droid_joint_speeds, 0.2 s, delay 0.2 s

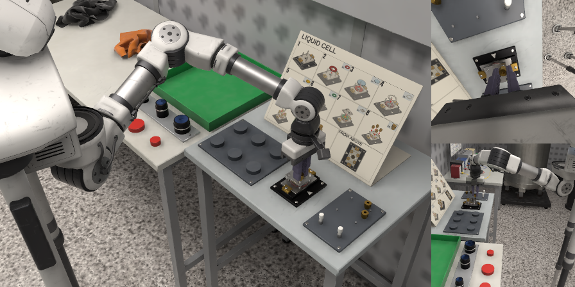R joints -37 112 106 97 69 73 -156, 762 -83 82, 0 0 -100, -98 -22 0, 16. Torso joints 592. Base. Camera 188 -878 1006, 30 70 -64, 91 -42 -4

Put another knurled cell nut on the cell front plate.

[0.00, -0.02, 0.03, 0.01, 0.03, -0.03, -0.01, 1.00, 0.000, 0.000, 0.000, 0.00]
